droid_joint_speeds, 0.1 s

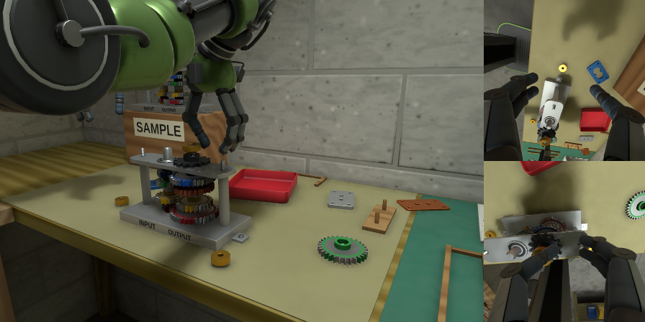R joints -4 -1 111 41 -102 106, 445 -125 165, 0 0 -100, 1 -100 0, 30, tips 0 -17 142, 12 31 147, -12 30 147. L joints -16 -11 128 -17 -80 -157, 429 153 207, 0 0 -100, 98 18 0, 79, tips 0 49 146, 12 -47 147, -12 -48 147. Torso joints 792. Base. Camera -13 -484 286, 81 53 -26, 54 -84 -2

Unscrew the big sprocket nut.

[0.06, -0.19, 0.23, 0.02, -0.05, -0.03, 0.59, 0.000, -0.042, 0.003, 0.000, 0.000, 0.000, 0.000, 0.000, 0.000, -0.04, -0.02, 0.03, -0.03, -0.01, 0.03, 0.37, 0.000, 0.000, 0.000, 0.000, 0.000, 0.000, 0.000, 0.000, 0.000, 0.000, 0.003, 0.001, 0.01]
